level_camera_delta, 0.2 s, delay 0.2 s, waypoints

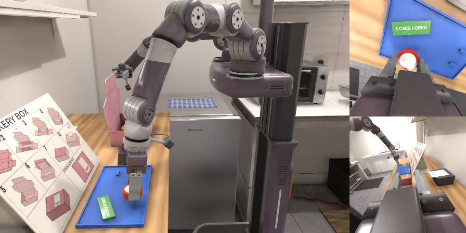R -269 229 1287, -1 0 -100, -100 0 1, 39. L -118 423 639, -12 99 -3, -20 0 98, 54. Base. Camera 1378, 0 32 95, 100 1 0

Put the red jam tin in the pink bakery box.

R500500501500500500500 L483463584500500499491 B500500500
